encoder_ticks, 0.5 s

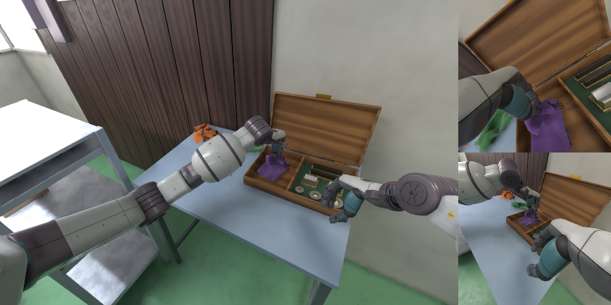R joints 125 62 -113 104 -70 36 -172, 710 -223 1013, -19 33 -92, 87 49 0, 34, tips 21 31 153, 30 85 154, 6 85 154. L joints 77 11 -39 71 15 -70 33, 974 43 942, 15 -2 -99, -99 1 -15, 0, tips 20 -47 153, 29 -66 155, 6 -61 153. Torso joints 476. Base. Camera 239 -205 1554, 65 45 -61, 52 -85 -8
3468,2759,760,3233,1252,2458,88,34,21,31,153,30,85,154,6,85,154,2922,2177,1609,2859,2224,1251,2423,0,20,-47,153,29,-66,155,6,-61,153,476,0,0,2048

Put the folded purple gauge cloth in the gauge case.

3468,2759,760,3233,1251,2458,89,34,21,31,153,30,85,154,6,85,154,2897,2189,1612,2906,2236,1201,2425,1,26,-83,137,29,-42,143,7,-53,148,476,0,0,2048
